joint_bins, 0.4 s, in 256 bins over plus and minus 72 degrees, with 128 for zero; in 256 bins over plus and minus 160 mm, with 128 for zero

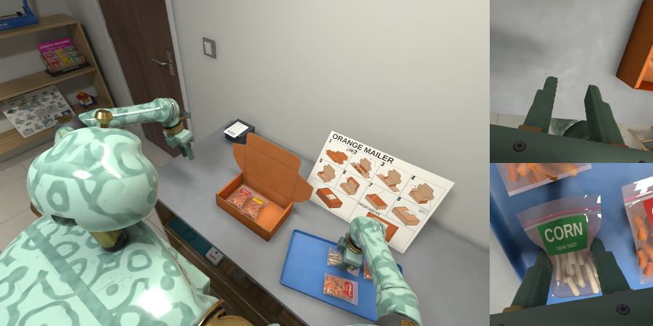R joints 85 53 -93 79 111 -88 131, 541 -367 839, 0 1 -100, -98 -22 0, 41. L joints 98 65 -85 107 126 -98 70, 489 299 998, 11 -21 -97, -3 -98 21, 30. Torso joints 299. Base. Camera 51 -277 1657, 58 40 -71, 59 -81 2

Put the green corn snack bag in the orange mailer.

128 128 128 128 128 128 128 94 128 128 128 128 128 128 128 71 128 128 128 128
